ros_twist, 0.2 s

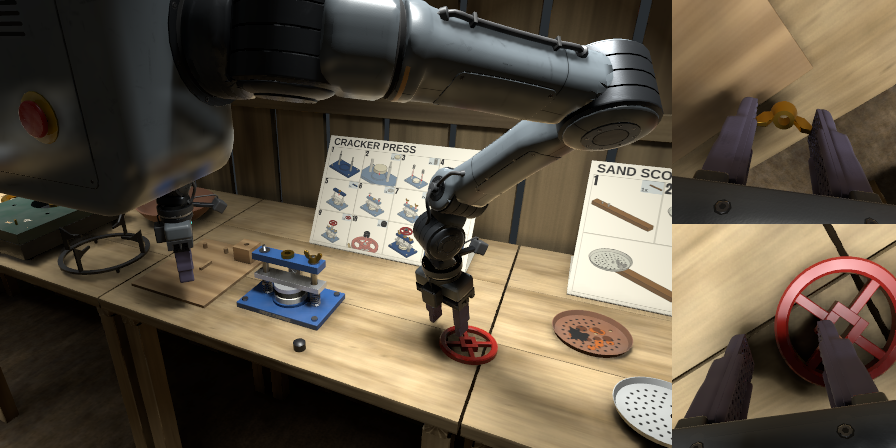R 405 -345 38, 23 -10 -97, -40 -92 0, 50. L 290 189 87, 0 0 -100, -74 -67 0, 41. Base. Camera -368 -486 595, 82 40 -42, 43 -90 -2

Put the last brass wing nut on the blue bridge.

right_twist: {linear: {x: 0.000, y: 0.000, z: 0.000}, angular: {x: 0.00, y: 0.00, z: 0.00}}
right_gripper: {position: 0.050}
left_twist: {linear: {x: 0.085, y: -0.121, z: 0.090}, angular: {x: -0.02, y: -0.01, z: 1.18}}
left_gripper: {position: 0.031}
cmd_vel: {linear: {x: 0.000, y: 0.000}, angular: {z: 0.00}}
